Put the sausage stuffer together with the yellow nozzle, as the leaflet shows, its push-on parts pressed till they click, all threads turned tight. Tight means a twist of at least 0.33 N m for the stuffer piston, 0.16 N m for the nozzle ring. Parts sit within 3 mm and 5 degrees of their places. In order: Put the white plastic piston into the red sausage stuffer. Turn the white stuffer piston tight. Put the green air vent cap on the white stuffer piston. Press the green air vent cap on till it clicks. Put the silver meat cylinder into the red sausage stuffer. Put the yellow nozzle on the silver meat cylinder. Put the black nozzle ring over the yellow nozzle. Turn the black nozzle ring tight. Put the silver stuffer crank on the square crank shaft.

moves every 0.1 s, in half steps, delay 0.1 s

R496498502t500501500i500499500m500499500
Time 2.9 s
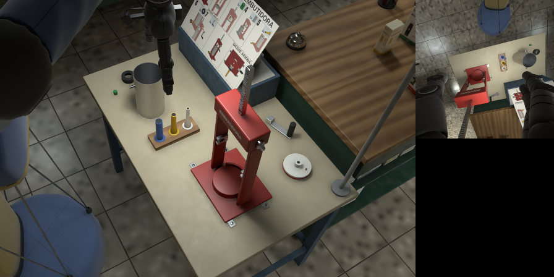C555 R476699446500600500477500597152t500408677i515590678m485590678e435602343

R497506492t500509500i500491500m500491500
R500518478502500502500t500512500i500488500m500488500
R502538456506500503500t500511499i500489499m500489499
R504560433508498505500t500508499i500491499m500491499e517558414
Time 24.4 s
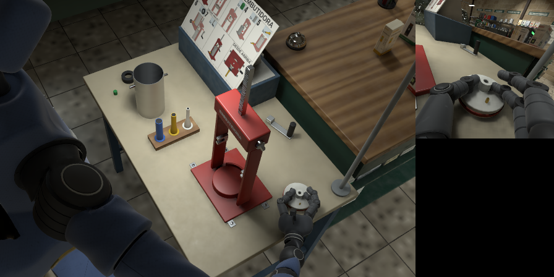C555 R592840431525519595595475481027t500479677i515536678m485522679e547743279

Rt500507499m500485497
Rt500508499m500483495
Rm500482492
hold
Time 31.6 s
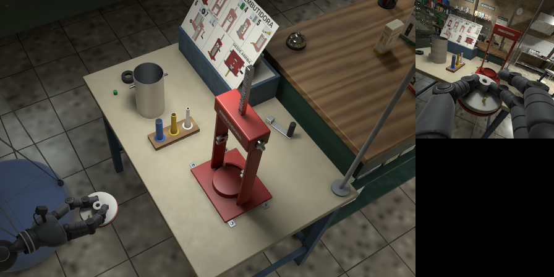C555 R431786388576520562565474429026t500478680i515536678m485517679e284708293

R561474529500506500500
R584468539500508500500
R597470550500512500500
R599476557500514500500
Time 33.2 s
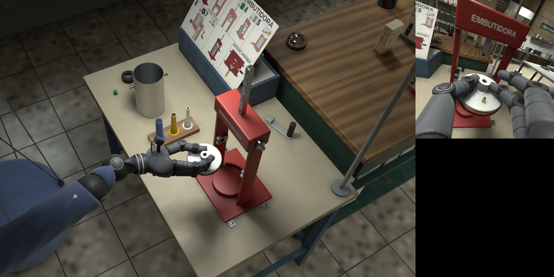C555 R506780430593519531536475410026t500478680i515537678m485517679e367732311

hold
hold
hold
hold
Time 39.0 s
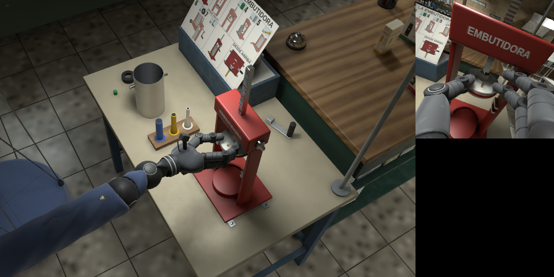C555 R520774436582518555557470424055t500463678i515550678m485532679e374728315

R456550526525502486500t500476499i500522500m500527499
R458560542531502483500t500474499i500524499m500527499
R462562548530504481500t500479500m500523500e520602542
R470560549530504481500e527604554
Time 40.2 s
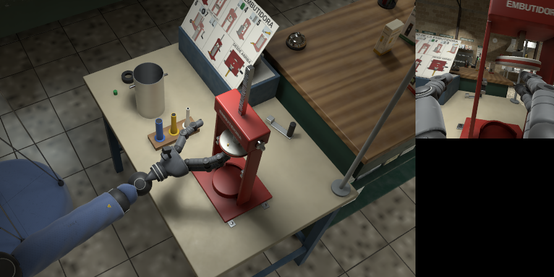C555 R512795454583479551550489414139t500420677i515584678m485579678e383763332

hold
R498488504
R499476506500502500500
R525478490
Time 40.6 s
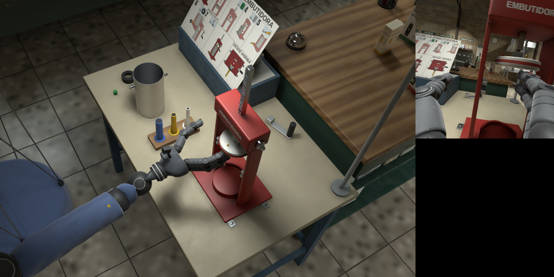C555 R512794454583479551550489414136t500420677i515579678m485579678e383763332

R563486466500500500500e514486505
R579488489e534488525
R574488538i500505499e549506552
R543488581i500506499e550518562
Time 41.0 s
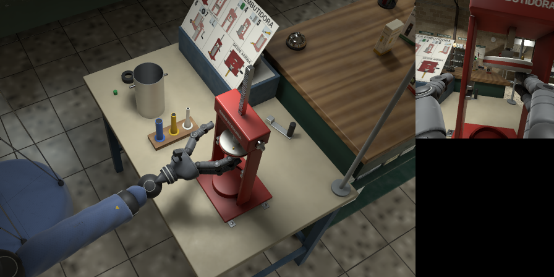C555 R523793451584479551550491414134t500420677i515574679m485579678e386762334

R507490600i500505499e543520558
R469490585i500503499e523518536
R439490556e499512506
R426490503i500496501e475500472
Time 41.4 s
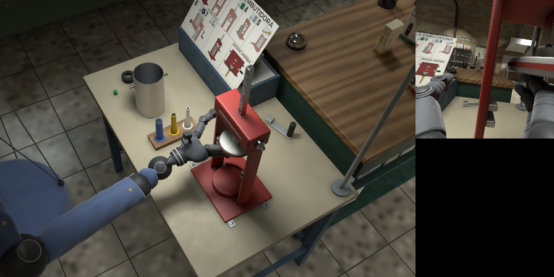C555 R527793468584479550549491413139t500420677i515584677m485579678e394766345

R428490456e457488448
R455490420i500499500e452478438
R489490401i500504499e457472444
R529490415i500511498e479476468
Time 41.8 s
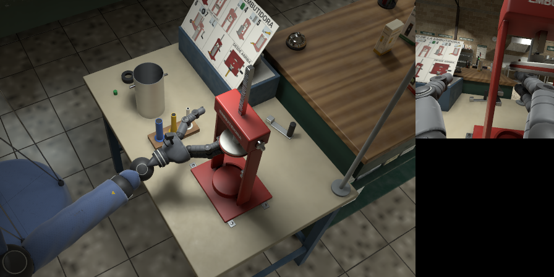C555 R513792462584480550550492414132t500420677i515570680m485579678e386764336

R562490446i500515497e508486499
R576492497i500516497e533500529
R570490544i500516497e549510554
R541490581i500514497e550518562
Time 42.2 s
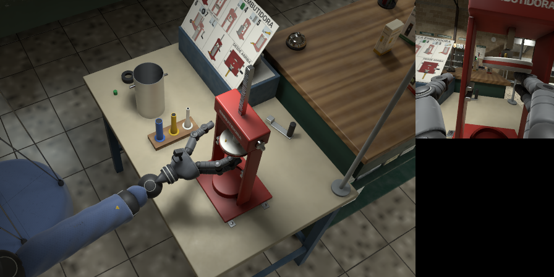C555 R523792451584480551550491414134t500420677i515574679m485579678e386761334

R509490598e543522558
R471490583e523516536
R438490554i500497501e501508506
R424490503i500493502e475500472
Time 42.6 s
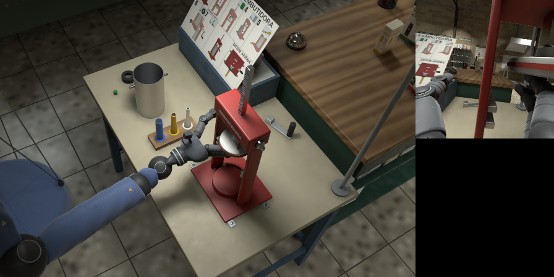C555 R527792468584479550549492413142t500420677i515591675m485579678e394766345

R426492456i500492502e457490448
R455492420i500495501e453478440
R489492401e457472444
R527492415e477476466
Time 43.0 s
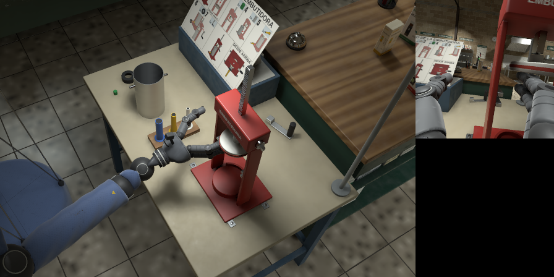C555 R513792462584480551550492414134t500420677i515573679m485579678e386764336

R560492447i500512498e506486497
R572492496i500513498e533500529
R568492544i500515497e549510552
R541490581i500513497e550518562
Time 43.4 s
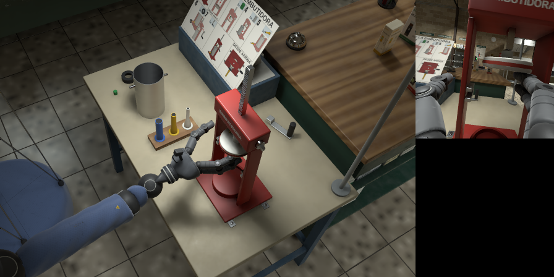C555 R523792451584480551550491414134t500420677i515573679m485579678e386761334

R509490598i500510497e541522559
R471490583e523518536
R438490554i500499501e501510506
R424490503i500495502e475498472
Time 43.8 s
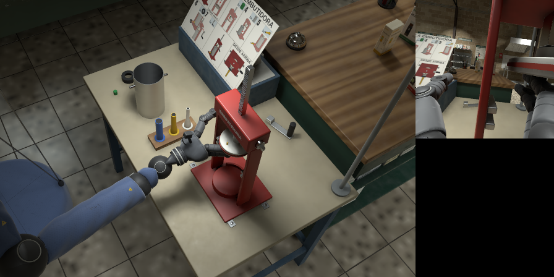C555 R527792468584479550549492413141t500420677i515589675m485579678e394766345

R426492454i500493502e457486446
R455492420i500496501e452478438
R487492401e455474442
R527492415i500508498e477476466
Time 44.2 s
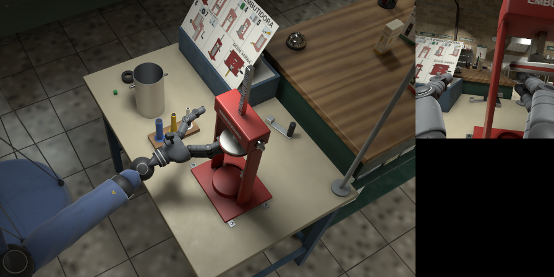C555 R513792462584480551550492414133t500420677i515572679m485579678e387764336

R560492447i500513497e506486497
R572492496i500514497e531500529
R568492544i500515497e549510554
R543490579i500514497e552518562
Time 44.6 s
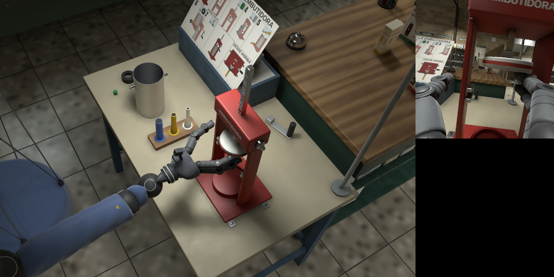C555 R523792451584480551550491414134t500420677i515573679m485579678e386761334

R508490596e541522557
R469490583e521516534
R439490556i500498501e501510508
R424490503i500494502e475500472
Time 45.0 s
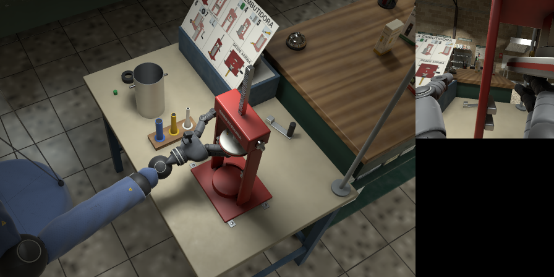C555 R527792468584479550549492413142t500420677i515590675m485579678e394765345

R426492454i500493502e457488446
R453492420i500496501e452476438
R489492401e457472444
R529492415i500508498e477476466
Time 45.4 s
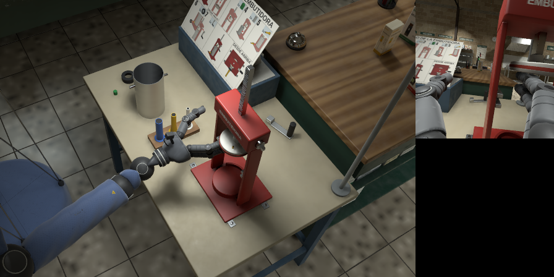C555 R513791462584480551550492414134t500420677i515573679m485579678e387763336

R559492445i500514497e506486497
R572492496i500515497e533498529
R570492544i500516497e549512554
R541490579i500514497e549518560
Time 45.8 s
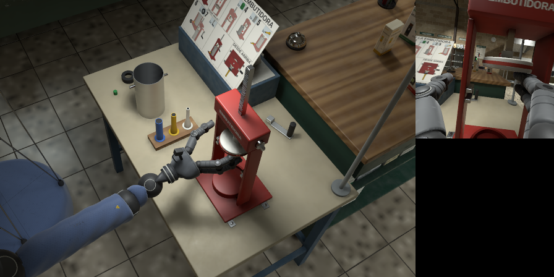C555 R523791451584480551550492414133t500420677i515573679m485579678e387760334

R506490596i500511497e543518556
R471490583e523516536
R439490556i500498501e499512506
R424490505i500494502e475500472
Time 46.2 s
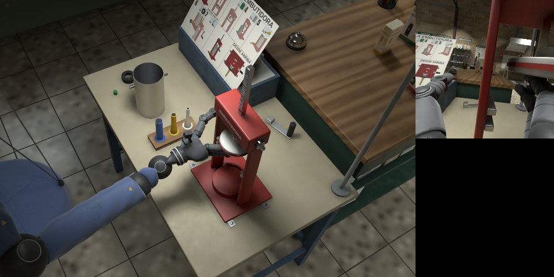C555 R527791468584479550549492413142t500420677i515590675m485579678e395765345

R426492454i500492502e457488446
R453492418i500495501e450478438
R487492401e455472442
R527492417i500507498e479476468
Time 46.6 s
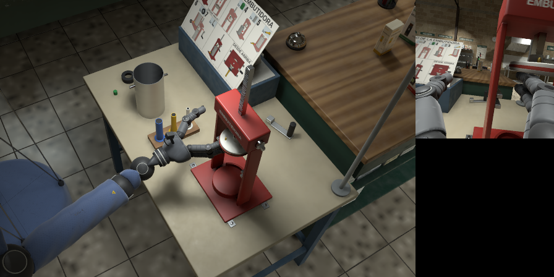C555 R513791462584480551550492414134t500420677i515573679m485579678e387763335

R557492445i500513497e504486496
R572490494i500516497e531498527
R570490542i500518496e549512554
R545490580i500515497e552518562
